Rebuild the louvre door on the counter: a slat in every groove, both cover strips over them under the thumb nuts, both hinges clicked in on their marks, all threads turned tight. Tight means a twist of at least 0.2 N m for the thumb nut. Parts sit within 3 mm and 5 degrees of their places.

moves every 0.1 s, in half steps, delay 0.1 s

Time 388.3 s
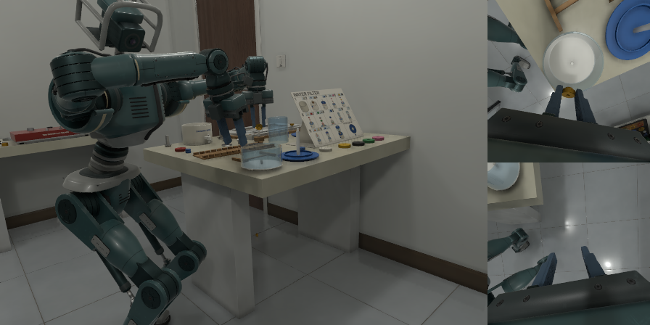C513 R488537479519596521573501432048e416489426 L508536565501600499600499500024e488493638

B430536487
B430537487
B430537487
B429537486
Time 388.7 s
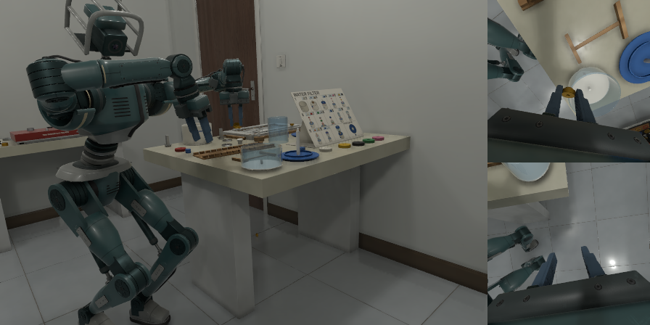C513 R464537500520596521571501429048e389489450 L487536586501600499600499496024e470493659

B430537486
B430537487
B431537487
B431536487
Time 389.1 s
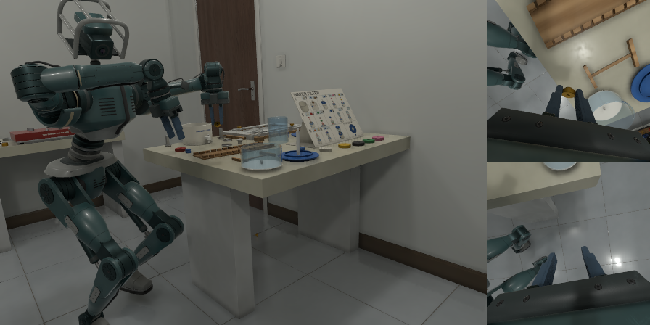C513 R440537523521596520568501427048e363489475 L466536607501600499600499492024e452493681

B432536487
B433535487
B434535487
B434535487
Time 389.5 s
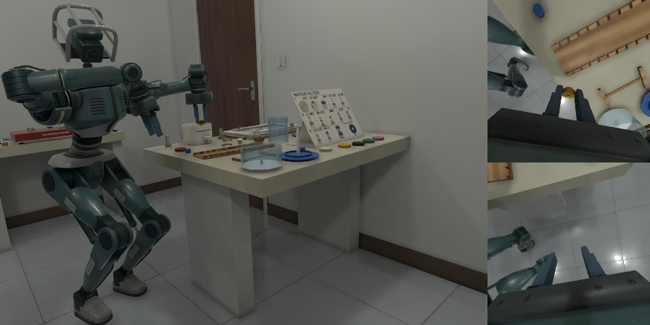C513 R418537545521596519565501424048e340489501 L447536629501600499599499488024e436493703

B436534488
B437533488
B439531489
B441531489
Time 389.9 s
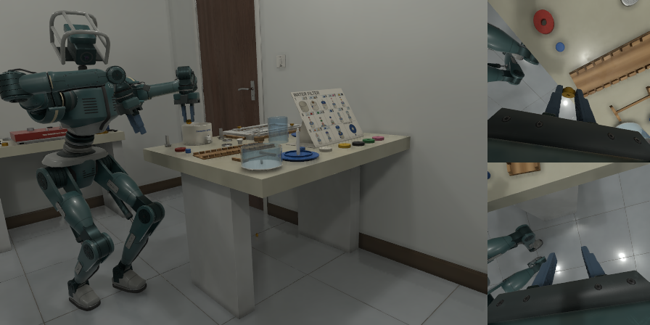C513 R396537570522596518562501421048e313489532 L428536653501600499599499484024e419493730

B443530489
B445529489
B447528490
B449527491
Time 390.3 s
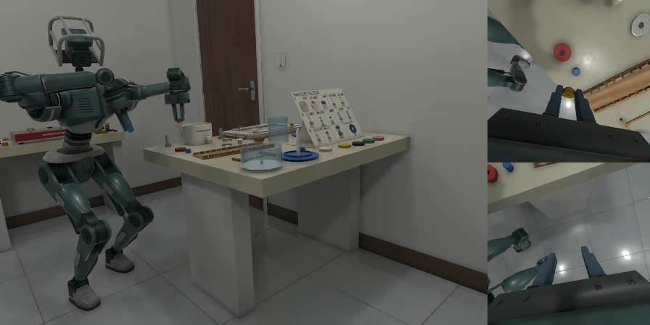C513 R381537588523596518560501420048e299489549 L416536669501600499598499481024e410493744

B452525491
B454524491
B457522491
B459521492
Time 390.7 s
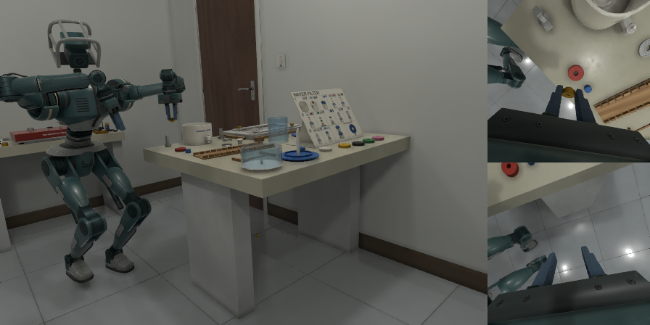C513 R367537606523596517557501418048e284489569 L404536686501600499598499479024e400493761

B462519493
B465518494
B468517494
B471515494
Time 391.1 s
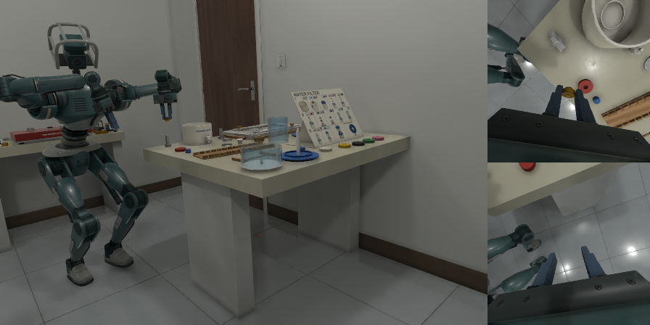C513 R356537620524596516556501417048e273489585 L394536700501600499597499477024e392493774

B474513495
B478511496
B481510496
B484509497
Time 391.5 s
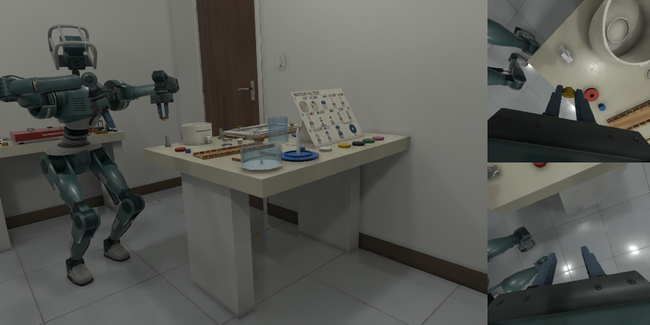C513 R348537631524596516554501416048e264489598 L388536710501600499597499475024e387493785

B487507498
B490505498
B494503499
hold
